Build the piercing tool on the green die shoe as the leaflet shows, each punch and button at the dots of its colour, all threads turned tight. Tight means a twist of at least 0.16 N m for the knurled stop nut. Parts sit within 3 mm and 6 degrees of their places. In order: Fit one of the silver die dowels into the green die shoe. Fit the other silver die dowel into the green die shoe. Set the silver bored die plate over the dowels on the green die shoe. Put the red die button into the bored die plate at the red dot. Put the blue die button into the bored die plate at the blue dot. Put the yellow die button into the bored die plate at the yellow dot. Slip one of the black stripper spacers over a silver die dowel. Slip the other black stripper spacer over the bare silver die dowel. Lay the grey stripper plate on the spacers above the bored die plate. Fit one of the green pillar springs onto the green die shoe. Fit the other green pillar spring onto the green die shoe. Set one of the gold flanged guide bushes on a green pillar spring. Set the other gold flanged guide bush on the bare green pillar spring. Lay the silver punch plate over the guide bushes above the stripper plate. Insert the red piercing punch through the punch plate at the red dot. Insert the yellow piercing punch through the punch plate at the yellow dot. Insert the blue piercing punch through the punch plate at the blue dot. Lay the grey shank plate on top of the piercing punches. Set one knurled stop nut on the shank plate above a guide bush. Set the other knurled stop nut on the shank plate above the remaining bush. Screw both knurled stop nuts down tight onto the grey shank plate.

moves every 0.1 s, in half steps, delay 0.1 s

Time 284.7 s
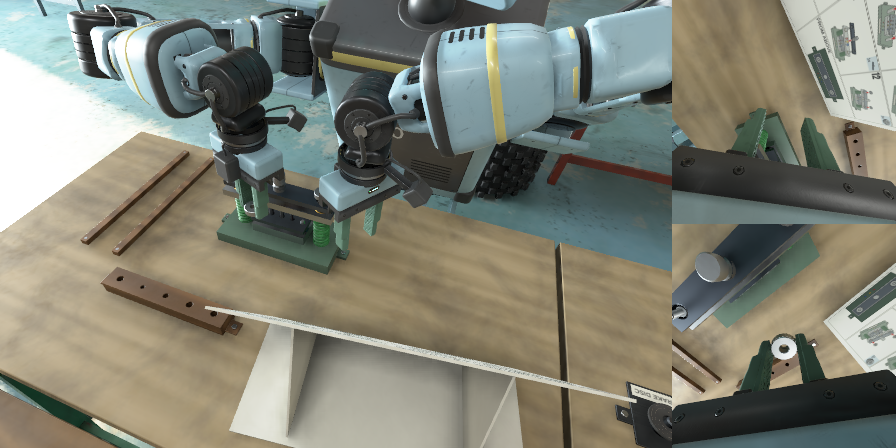C545 R468610366499600500572501431029e408564413 L511612352501600501419501441044e582529337

hold
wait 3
L499500501
hold
hold
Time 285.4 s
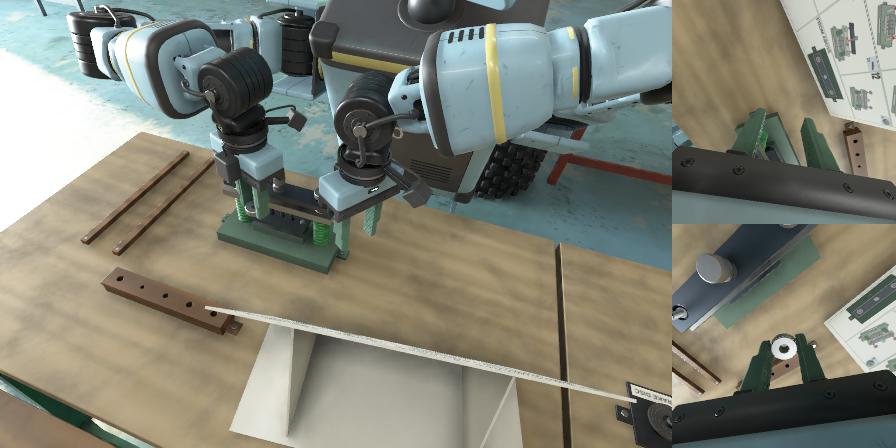C545 R468611366499600500572501431029e408564413 L511612352501600501419501441044e582529337

hold
B499499500
B494494500
B486486500
B477479500
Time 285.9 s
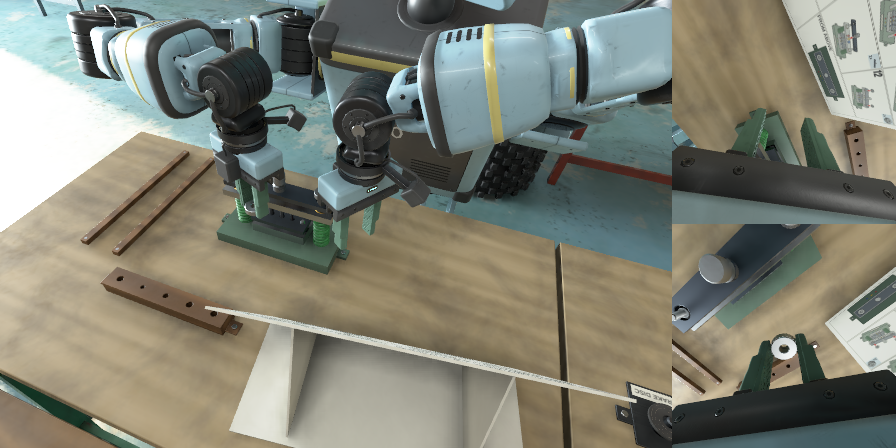C545 R467611369499600501572502431029e407564416 L510612354500600502419501441044e580529340

B471473500
R499498504 B468469500
B467468500
B468470500
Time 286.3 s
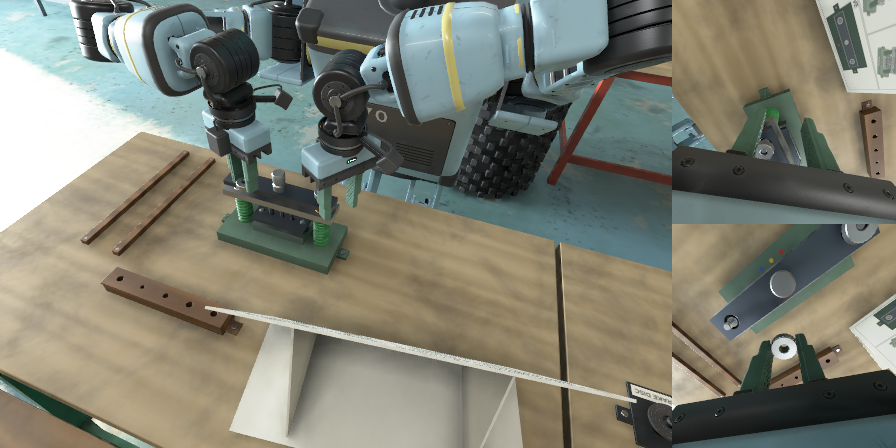C545 R459611389499600500572501431029e400564433 L501612374501600501419501441044e573529357

B471473500
B476478500
B484485500
L501502496 B492493500
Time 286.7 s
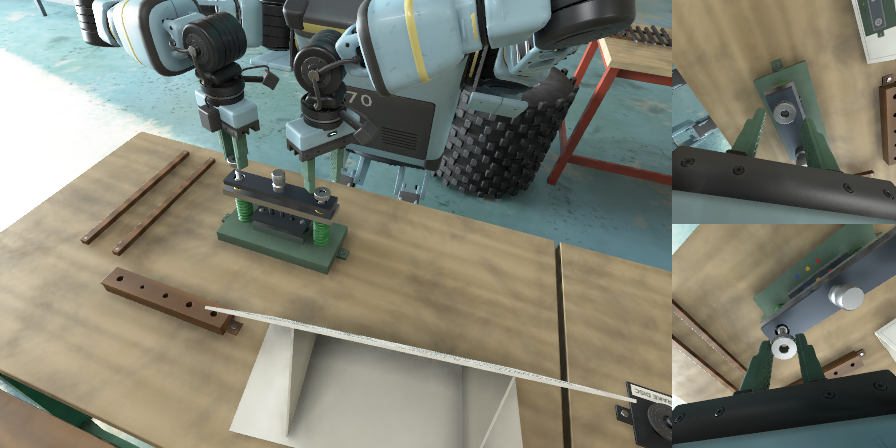C545 R454610401499600500572501431029e394564446 L497612386501600501419501441044e567529371

hold
hold
hold
hold
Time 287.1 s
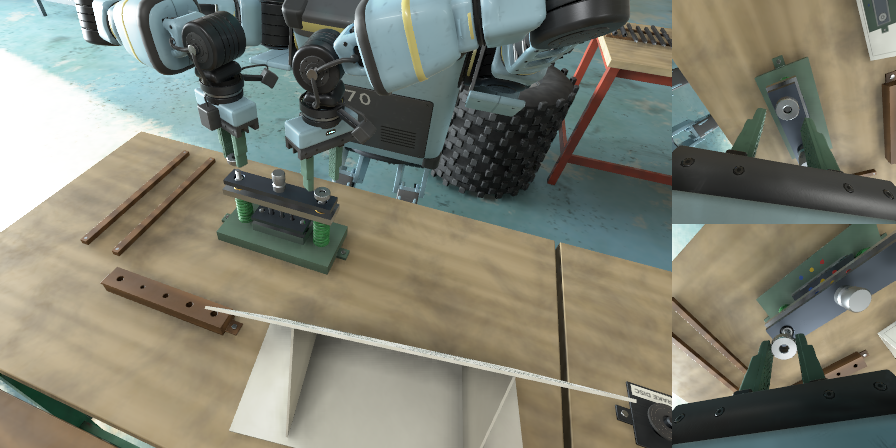C545 R454611400499600501572501431029e394564447 L497612386501600501419501441044e567529371

hold
hold
hold
R500504494501500499500 L500504497500484500500
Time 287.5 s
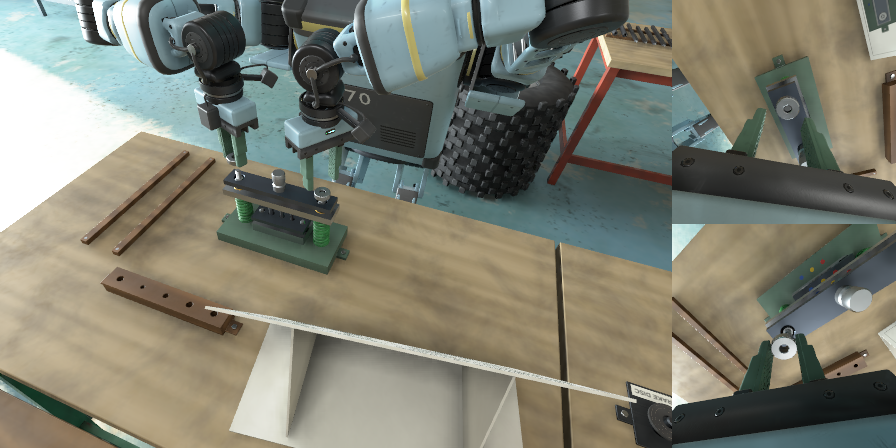C545 R454611400499600500572501431029e394564447 L497612386501600501419501441044e567529371

R500508489503498497500 L501506496500466500500
R500508492501492499500 L501510493500448500500
R500506497499486499500 L503514491499440499500
R500506500499476499500 L503522494497454500500e490490510
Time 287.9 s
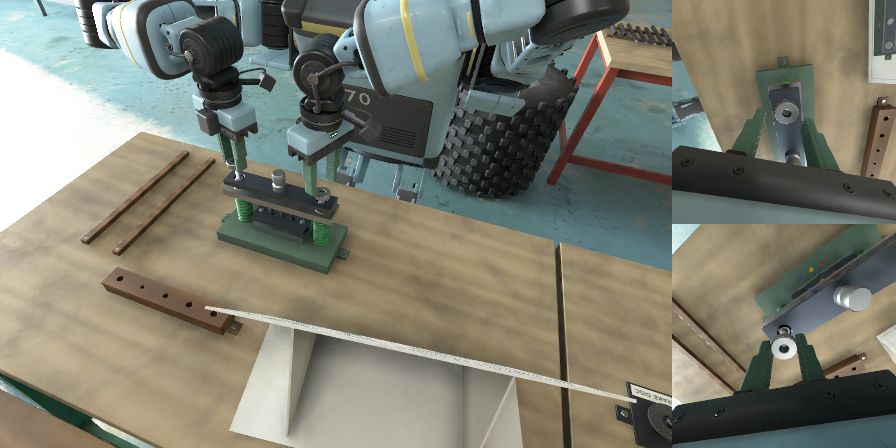C545 R454612399501600501577500437029e394565446 L497615384501600500448501415044e567527373

R500508500500470500500 L503528497499476501500e489496506
R500510500500466500500 L501520499500492500500
R500512500500466500500
R501512501499468499500 L500500500500500500500
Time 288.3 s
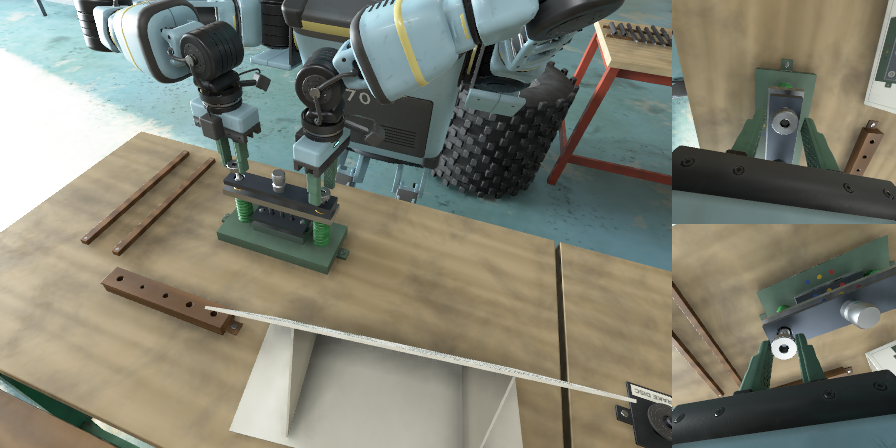C545 R454614399500600501589500455029e394566446 L497618384500600500453500412044e565527373

R500516503500472500500
R500520503501480499500
R500524503503488500500 L499500499
hold
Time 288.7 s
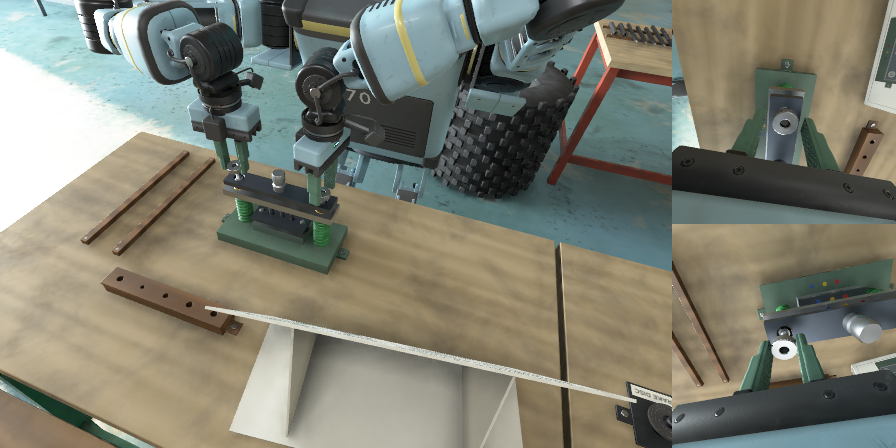C545 R454615398501600500595499469029e394568447 L498618384500600500453500412044e565527373

hold
R497514503
hold
R496508501501502501490
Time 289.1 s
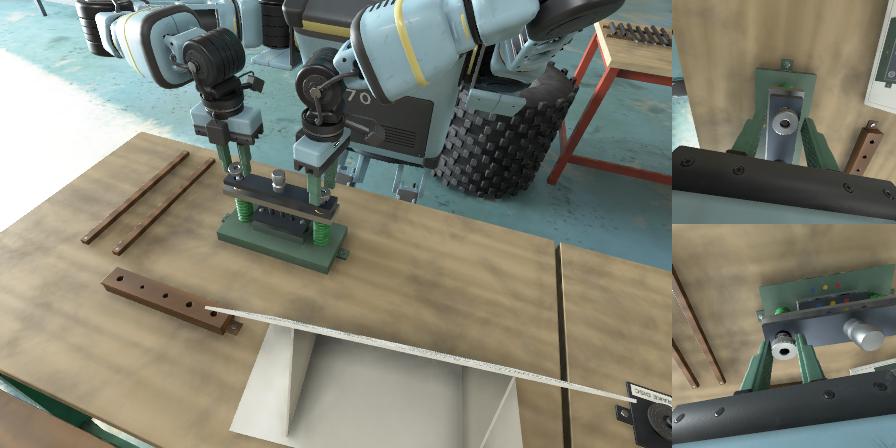C545 R454616399501600501595499470028e394568446 L498618384500600500453500412044e565527373

hold
L499500499
L497500497
hold
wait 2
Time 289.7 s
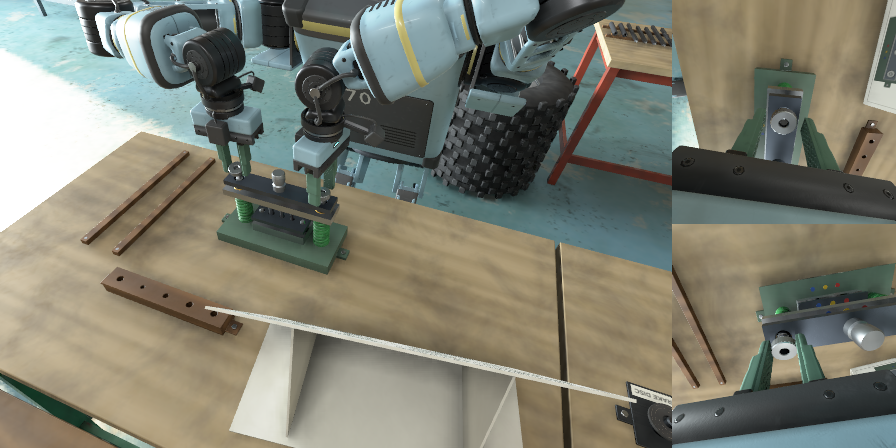C545 R454616399501600501595499470028e394568446 L497618384500600500453500412044e565527373

R497504500500500500500
R500500500
R500500500492500503500
R500500500482500507500
R500498500475500509500
R500498500475500509500
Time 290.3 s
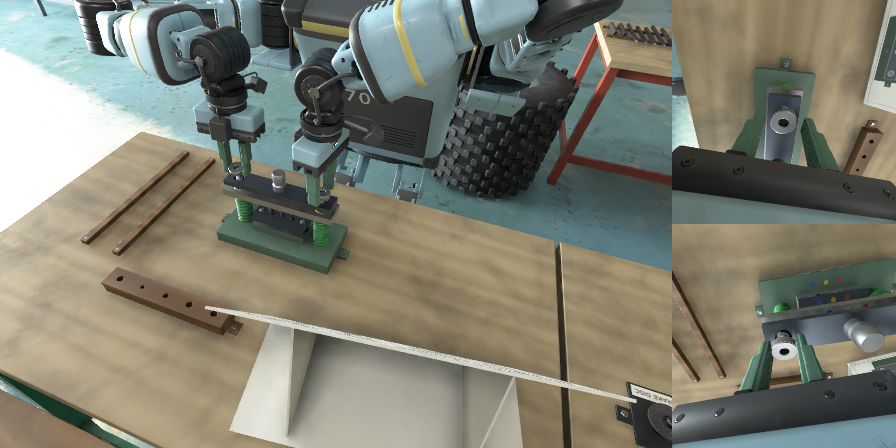C545 R454616399495599487596500471028e393568448 L497618384500600500453500412044e565527373

R500498500476500507500e496492513
R501498501479500507500
R501498501487500504500
R500500500
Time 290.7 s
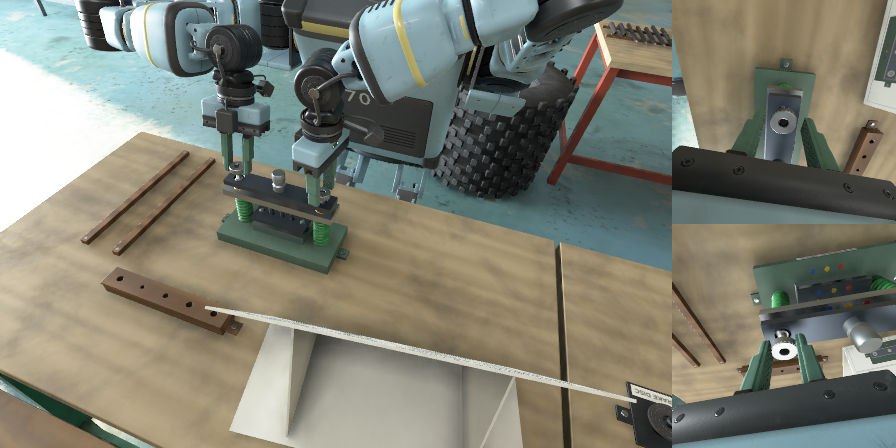C545 R454616399491596475595501470028e392567450 L497618384500600500453500412044e565527373

hold
R500500500
hold
R500502500496500501500
R500504500493500502500
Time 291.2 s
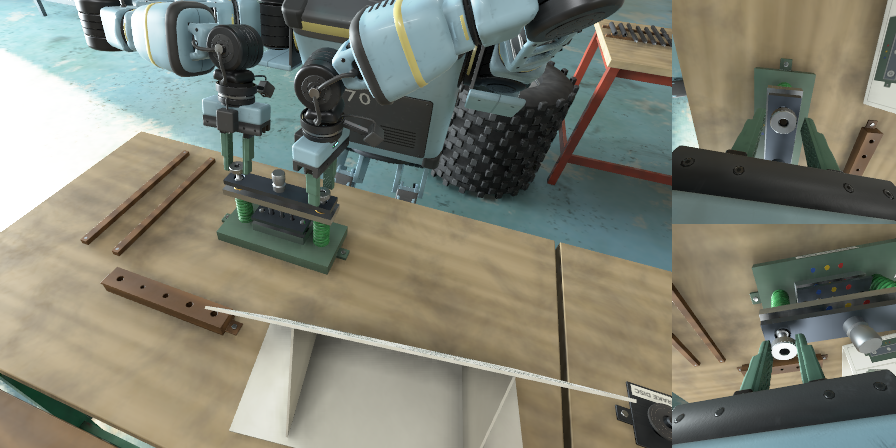C545 R454616399491596474596501470028e392567450 L497618384500600500453500412044e565527373

R500506500494500500500
R499506499
R500506500
R500506500
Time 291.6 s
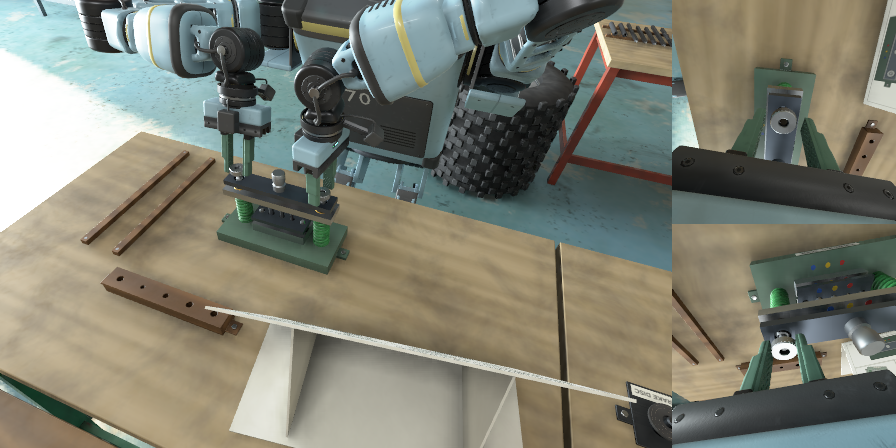C545 R454617399491595471595501470028e392568451 L497618384500600500453500412044e565527373

hold
hold
R500502500500500500514
hold
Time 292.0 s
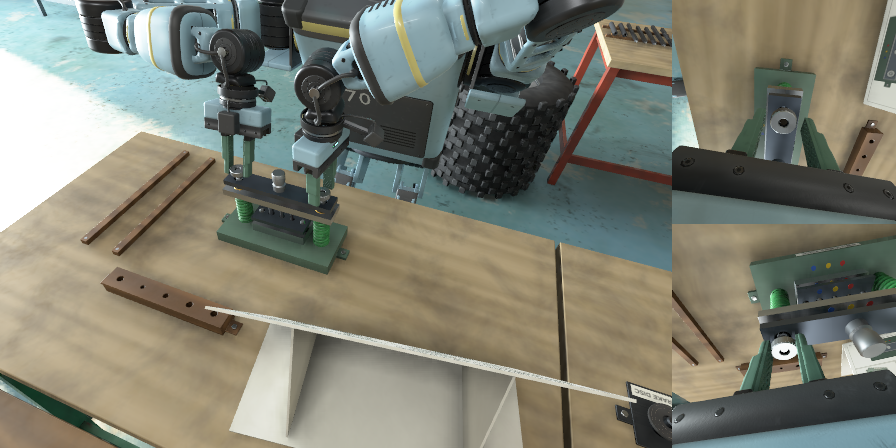C545 R454618399490595471595501470028e392568451 L497618384500600500453500412044e565527373

hold
hold
R500500500503500500500
R500498500517504494500
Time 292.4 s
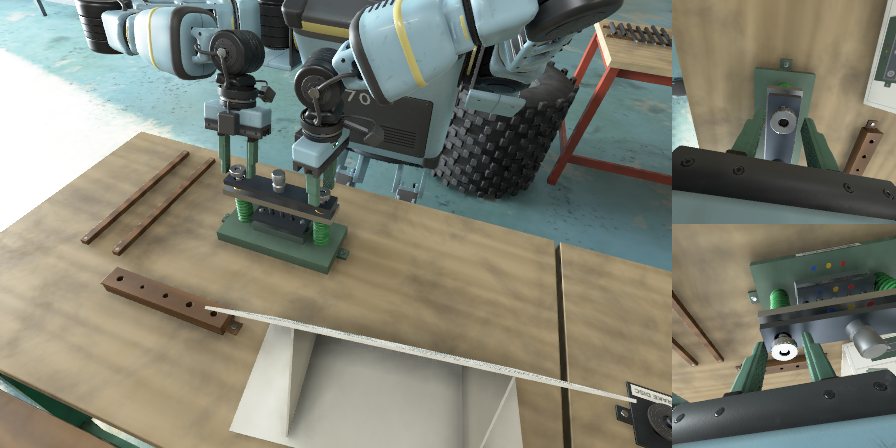C545 R454618399490596472596501470042e392569451 L497618384500600500453500412044e565527373

R500494500532508490500
R500494500539510488500
R500496500535508490500
R500498500521506493500
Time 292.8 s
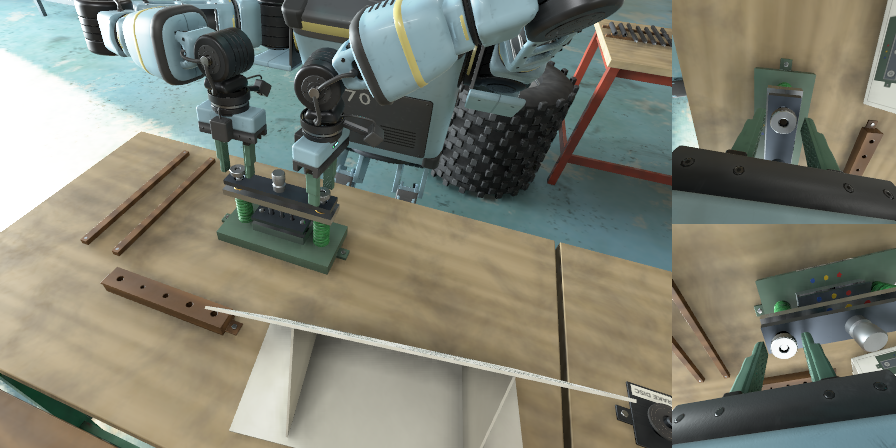C545 R454617399499600499593501464042e394568446 L497618384500600500453500412044e565527373

hold
hold
R500500500500500500476 L500500500500500500474
R500500500
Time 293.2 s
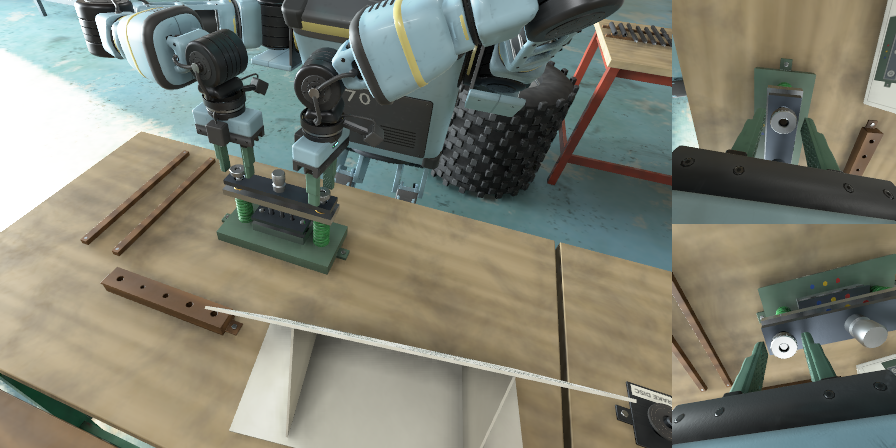C545 R454617399499600500593501463037e394568446 L497618384500600500453500412040e565527373

hold
hold
R500500500500506500500 L501500499500508500500
R499500501500544500500e501490501 L500500497500546500500
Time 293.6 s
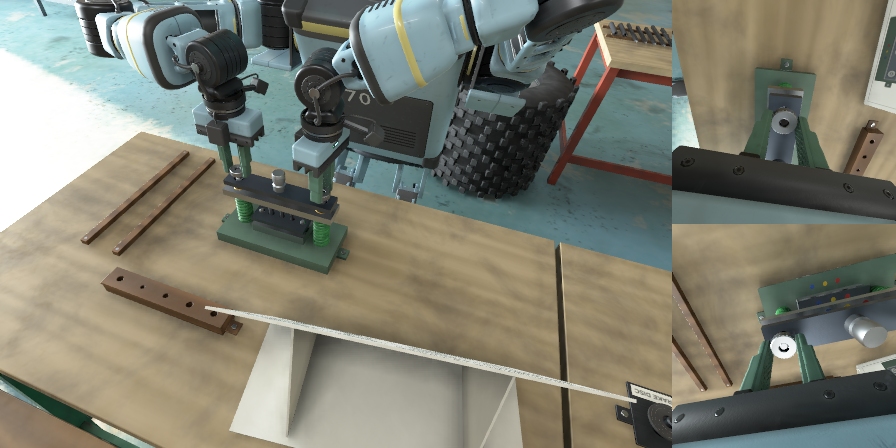C545 R454617399499600500591501458028e394568445 L497618384500600500448501415028e565527373

R499500501500586500500 L500500497500586500500
R499500501500606500500 L500500497500606500500e511534474
R500500500500610500500 L500500497500612500500
R500500500500610500500 L500500497500612500500e510532479
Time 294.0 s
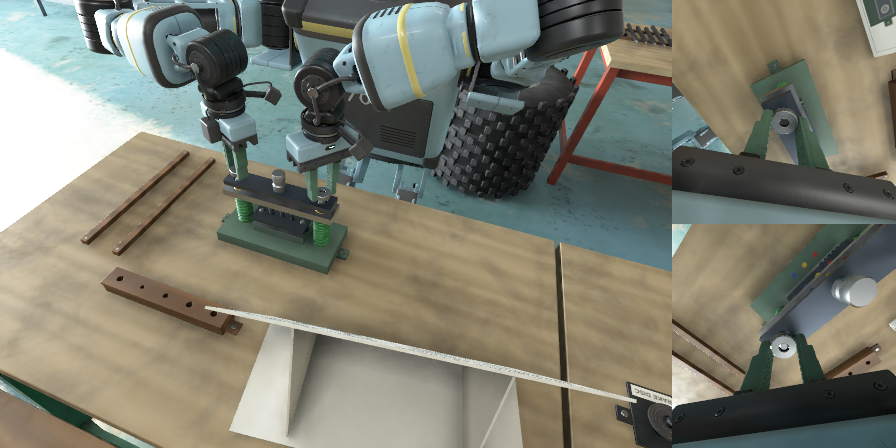C545 R454617399499600500545501411028e394567446 L497618384501600501406501466028e567534368

R500500500500610500500 L500500497499610501500
R500500500500610500500e501488501 L499500496499612501500e507528484
R500500500500608500500 L499500496500612500500
R500500500500610500500 L499500496500612500500e505528486
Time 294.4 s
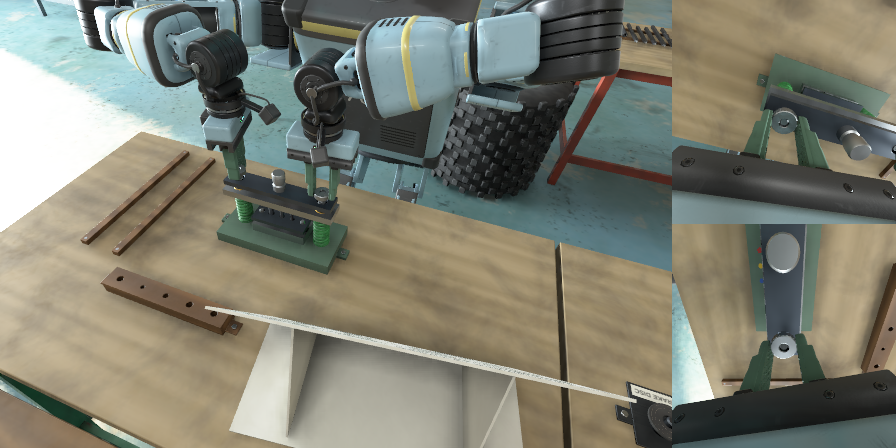C545 R454617399499600500456500410028e394565446 L498618384501600501417500555028e569541364

R500500500500610500500 L499500496499612501500
R500500500500608500500e501490501 L499500496499612501500e504522490
R500500500500608500500 L499500496500612500500
R500500500500610500500 L497500497500612500500
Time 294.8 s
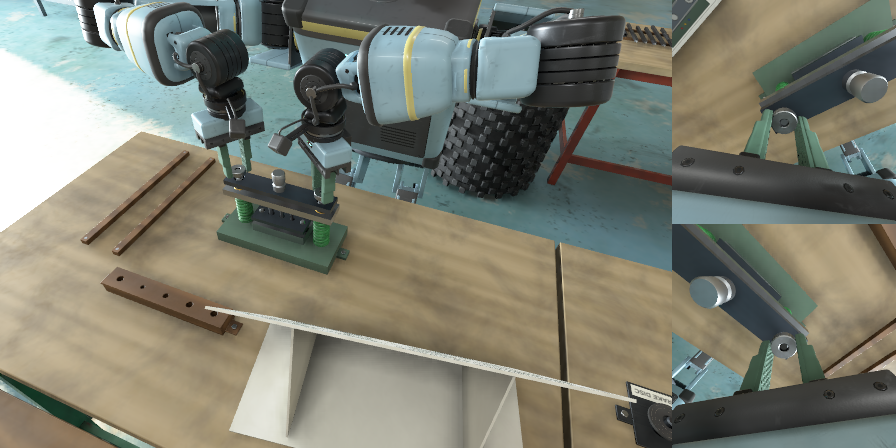C545 R454617399499600500405499469028e394563446 L498618384501600500484500599028e569546362

R500500500500610500500e501490501 L497500497500612503500e503524491
R499500499500612500500 L497500497501612501500
R499500499500610500500 L497500497500612500500
R499500499500610500500e500488503 L497500497500612500500e500520494
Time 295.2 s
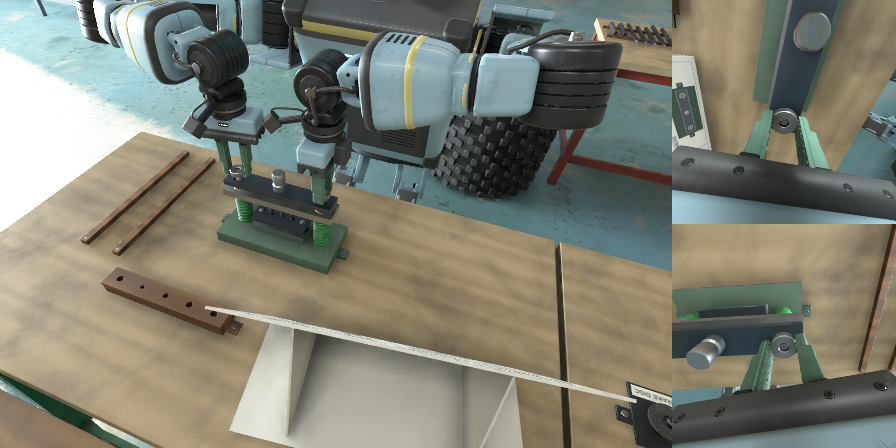C545 R455617399499600500412499548028e395562446 L498618384501600501561499579028e570552360

R499500499500610500500 L499500499500612500500
R499500499500610500500 L499500499500614500500e503518494
R497500500500610500500 L499500499500612500500
R497500500500610500500e500490503 L499500499500610500500e501514493
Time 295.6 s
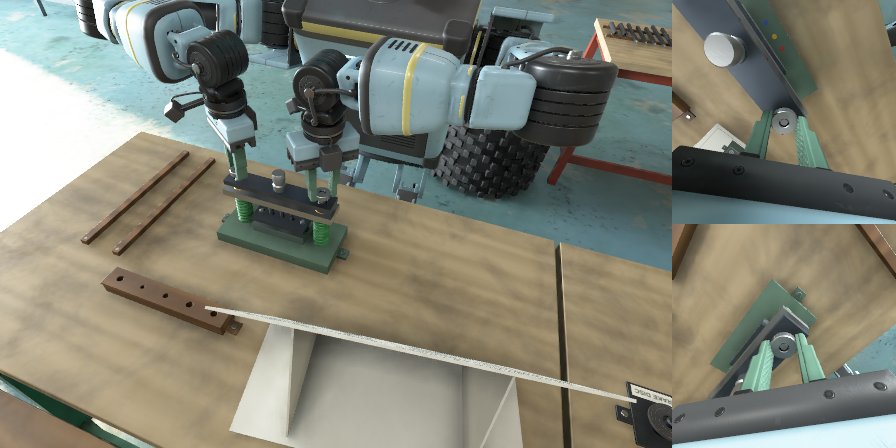C545 R455617399499600500466499594028e395560447 L497618384501600500598499518028e570556359

R497500500500602500500 L499500499500604500500
R497500500500566500500 L500500497500566500500
hold
L500500497500504500500
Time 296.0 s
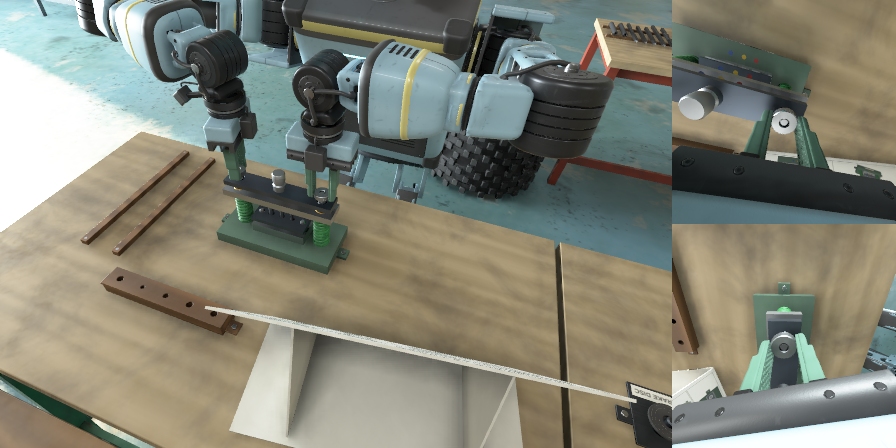C545 R455617399500600500515500599028e395559447 L497618384501600500595499469028e570558358

hold
hold
R499500501500500503510 L500500497500498500510
hold
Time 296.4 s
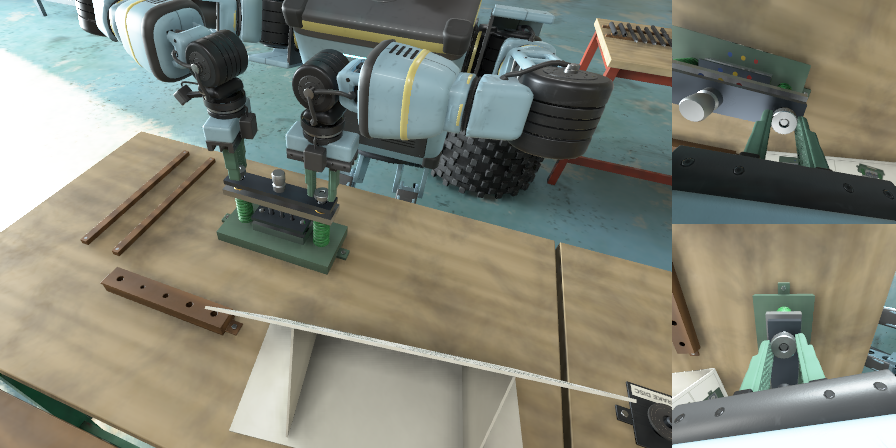C545 R455617399499600500515500599038e395559447 L497618384501600501595499468028e570558358

R497500500500498500500
R499500499
hold
hold
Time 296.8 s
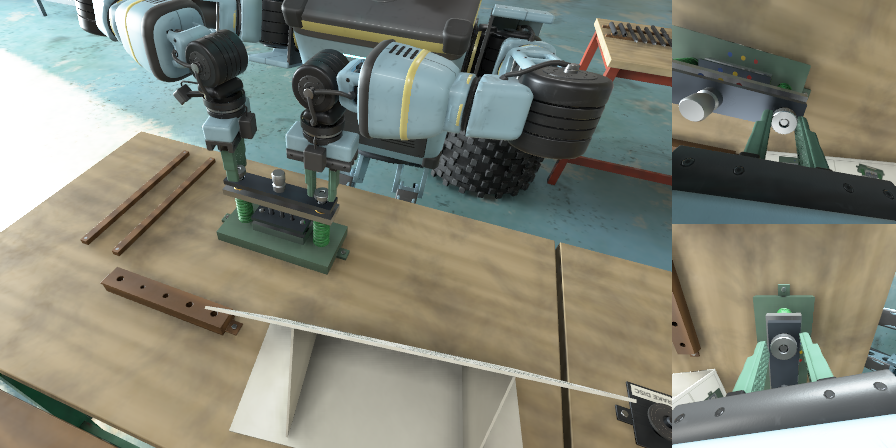C545 R454617399499600500514500599038e395559447 L497618384501600500595499468038e570558358

hold
hold
R500500500500494500500 L500500503500492500500
R500500500500456500500 L501500501500456500500e501488501
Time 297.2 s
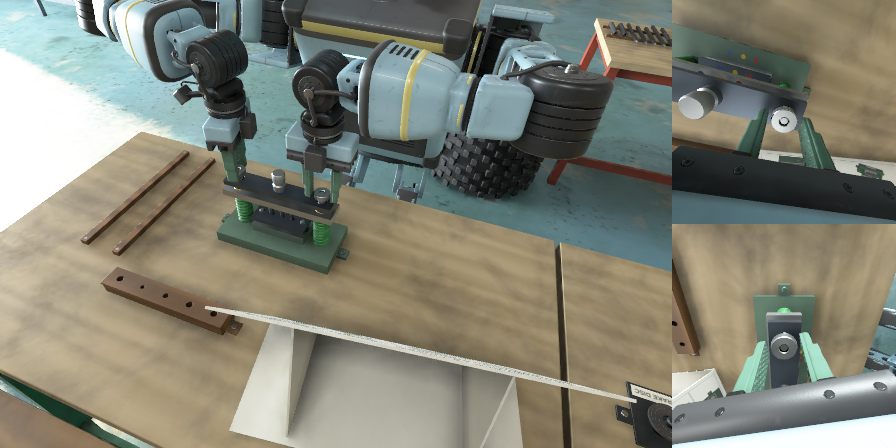C545 R454617399499600500512500599038e395559447 L497618384501600500596499471038e570558358

R500500500500416500500e500502500 L500500500500416500500
R500500500500396500500 L500500500500396500500
R500500500500394500500 L499500501500394500500e499484504
R500502500500394500500 L500500500500394500500
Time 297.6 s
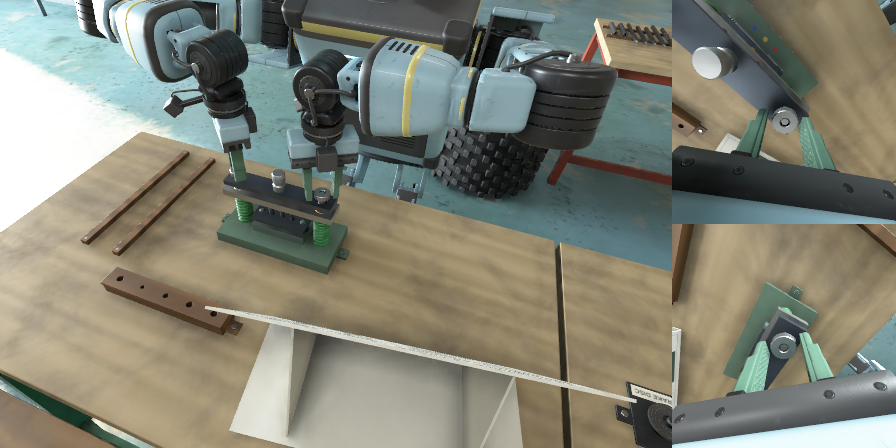C545 R454617399499600500446499584038e395560447 L497618384501600501592499539038e570554359

R500500500500392500500 L500498500500392500500e499476507
R500500500500392500500e499504499 L500500500500392500500
R500500500500392500500 L500500500500392500500
R500500500500392500500 L501500501500392500500
